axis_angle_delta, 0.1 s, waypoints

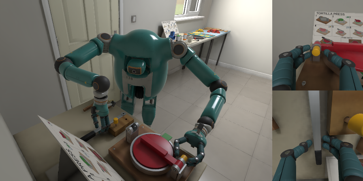R 507 -116 25, 12 -8 -99, 55 83 0, 27, tips 0 -23 145, 12 20 146, -12 21 146. L 630 265 76, 86 -50 -1, -50 -86 0, 34, tips 0 25 145, 12 -27 146, -12 -25 147. Base. Camera 1029 137 579, -85 -13 -51, -17 98 4

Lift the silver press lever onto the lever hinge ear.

right position: 0.1 -0.1 -0.2; rotation: 0.85 -0.37 -0.38 0.2; gripper: 1.6; thumb: 0.0 0.5 0.0; index: 0.0 -0.6 0.0; middle: 0.0 -0.6 0.0
left position: -1.9 1.3 0.0; gripper: 4.3; thumb: 0.0 0.5 0.0; index: 0.0 -0.3 0.0; middle: 0.0 -0.4 0.0
base: 0.0 0.0 0.0
